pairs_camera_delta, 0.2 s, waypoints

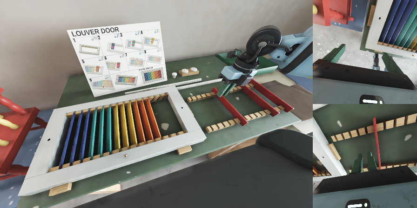R 290 -47 459, -10 66 75, 96 -15 25, 16. L -396 122 195, 0 63 77, 96 -22 18, 110. Base. Camera 1257, 0 -63 -77

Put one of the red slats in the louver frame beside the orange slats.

R: position x=+34 y=-1 z=+9 rotation rx=+1.2 ry=+3.7 rz=-3.1 | L: position x=+0 y=+0 z=+0 | base forward=+0 left=+0 turn_left=+0.0
